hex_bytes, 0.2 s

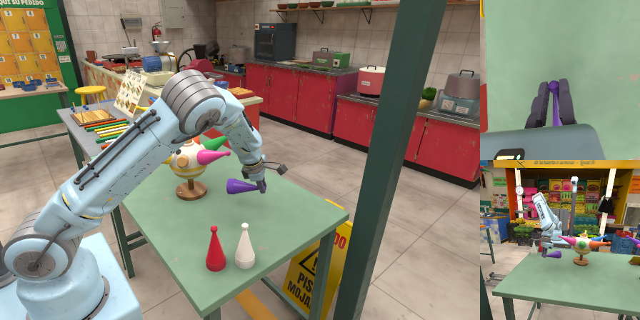R 72 504 810, 30 95 12, -22 19 -96, 17. Camera 1421, 0 44 90, 100 1 0

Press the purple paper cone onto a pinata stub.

7589B46598278BCAB6FFF
